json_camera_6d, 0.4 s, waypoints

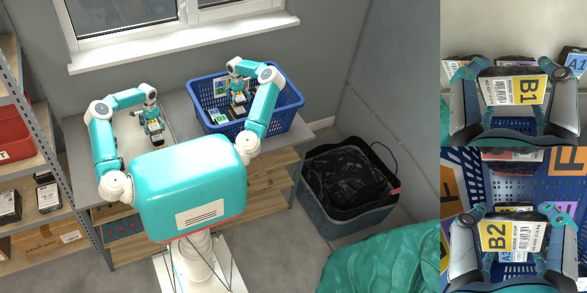R 98 -262 2007, 11 64 77, -40 73 -55, 102, tips 0 -59 125, 58 0 124, 0 57 124, -57 0 124. L -335 -106 1883, 0 67 74, -91 -30 28, 101, tips 0 58 124, 57 0 124, 0 -56 124, -56 0 124. Base. Camera 1447, 0 -67 -75
{"right": {"position": [0.098, -0.262, 2.007], "rotation": [0.911, 0.247, -0.331, -0.399, 0.732, -0.553], "gripper": 0.102, "thumb": [0.000, -0.059, 0.125], "index": [0.058, 0.000, 0.124], "middle": [0.000, 0.057, 0.124], "ring": [-0.057, 0.000, 0.124]}, "left": {"position": [-0.335, -0.106, 1.883], "rotation": [-0.409, 0.680, -0.609, -0.912, -0.303, 0.275], "gripper": 0.101, "thumb": [0.000, 0.058, 0.124], "index": [0.057, 0.000, 0.124], "middle": [0.000, -0.056, 0.124], "ring": [-0.056, 0.000, 0.124]}, "base": [0.000, 0.000, 0.000]}

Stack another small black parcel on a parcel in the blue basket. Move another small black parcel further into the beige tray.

{"right": {"position": [0.099, -0.242, 2.026], "rotation": [0.916, 0.247, -0.317, -0.392, 0.724, -0.568], "gripper": 0.087, "thumb": [0.000, -0.048, 0.126], "index": [0.035, -0.004, 0.124], "middle": [0.002, 0.036, 0.124], "ring": [-0.037, -0.004, 0.124]}, "left": {"position": [-0.335, -0.090, 1.903], "rotation": [-0.446, 0.665, -0.598, -0.895, -0.327, 0.304], "gripper": 0.086, "thumb": [0.000, 0.048, 0.125], "index": [0.034, 0.005, 0.123], "middle": [0.002, -0.037, 0.124], "ring": [-0.036, 0.005, 0.124]}, "base": [0.000, 0.000, 0.000]}
